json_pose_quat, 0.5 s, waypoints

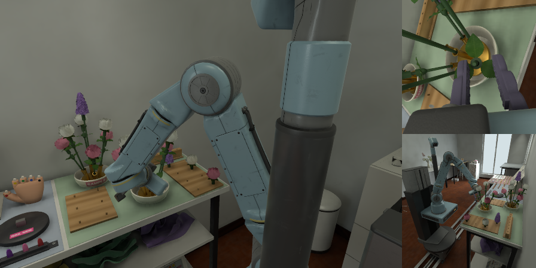R 487 105 124, 58 -62 -53, -81 -42 -41, 27. Base. Camera -179 392 534, 76 -55 -35, -59 -81 0
{"arm": {"position": [0.487, 0.105, 0.124], "rotation": [0.077, 0.691, -0.535, 0.480], "gripper": 0.027}, "base": [0.000, 0.000, 0.000]}

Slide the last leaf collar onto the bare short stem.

{"arm": {"position": [0.491, 0.106, 0.127], "rotation": [0.076, 0.692, -0.534, 0.480], "gripper": 0.028}}
